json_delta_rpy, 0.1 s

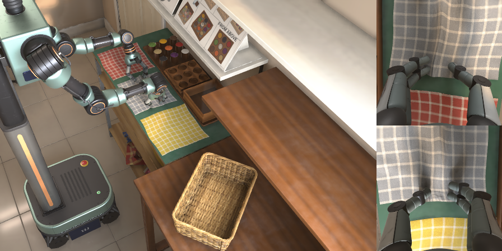R 544 -102 19, 8 37 -92, 100 0 9, 33, tips 0 -25 144, 12 26 146, -12 24 146. L 550 104 19, 8 -38 -92, -100 0 -9, 35, tips 0 26 145, 12 -27 146, -12 -26 146. Base. Camera -53 -1397 1484, 34 56 -76, 87 -50 3

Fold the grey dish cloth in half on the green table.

{"right": {"grip": 0.29, "thumb": {"thumb_x": 0.0, "thumb_y": 2.6, "thumb_z": -0.8}, "index": {"index_x": 0.0, "index_y": -1.6, "index_z": -0.6}, "middle": {"middle_x": 0.0, "middle_y": -7.4, "middle_z": -1.8}}, "left": {"rotation": {"roll": -0.2, "pitch": -0.2, "yaw": 0.0}, "grip": 0.26, "thumb": {"thumb_x": 0.0, "thumb_y": -4.2, "thumb_z": -0.8}, "index": {"index_x": 0.0, "index_y": 2.9, "index_z": -0.6}, "middle": {"middle_x": 0.0, "middle_y": 4.8, "middle_z": -1.0}}}
